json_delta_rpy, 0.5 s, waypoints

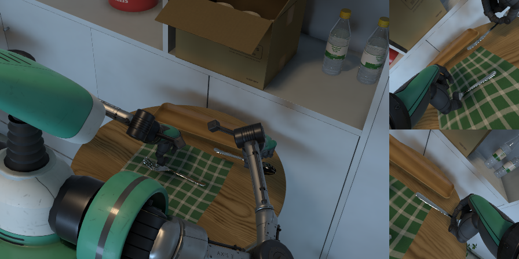R 588 -269 841, 1 0 -100, 100 -1 1, 0, tips 18 37 106, 19 52 108, 7 45 65, -10 41 58, -22 41 52. L 510 -54 830, 1 -1 -100, -100 7 -1, 13, tips 17 -27 106, 17 -66 107, 7 -44 74, -10 -41 66, -21 -39 60. Base. Camera -417 -536 1862, 69 30 -66, 43 -90 3

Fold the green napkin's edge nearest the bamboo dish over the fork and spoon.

{"right": {"position": {"x": -18.5, "y": 56.5, "z": 0.4}, "thumb": {"thumb_x": 0.0, "thumb_y": 2.2, "thumb_z": -1.7}, "index": {"index_x": 0.4, "index_y": -3.3, "index_z": -2.0}, "middle": {"middle_x": -0.1, "middle_y": -0.5, "middle_z": 0.3}, "ring": {"ring_x": -0.2, "ring_y": 0.2, "ring_z": -0.1}, "little": {"little_x": 0.5, "little_y": -0.4, "little_z": 0.4}}, "left": {"position": {"x": 33.2, "y": 48.5, "z": 14.2}, "rotation": {"roll": 0.3, "pitch": 0.1, "yaw": -27.9}, "grip": 0.21, "thumb": {"thumb_x": -1.1, "thumb_y": 5.4, "thumb_z": 0.0}, "index": {"index_x": -1.1, "index_y": -5.6, "index_z": 0.0}, "middle": {"middle_x": 0.0, "middle_y": -0.2, "middle_z": -0.5}, "ring": {"ring_x": 0.0, "ring_y": -0.1, "ring_z": 0.1}, "little": {"little_x": -0.1, "little_y": -0.4, "little_z": -0.4}}, "base": {"forward": 0.1, "left": 0.0, "turn_left": 0.0}}
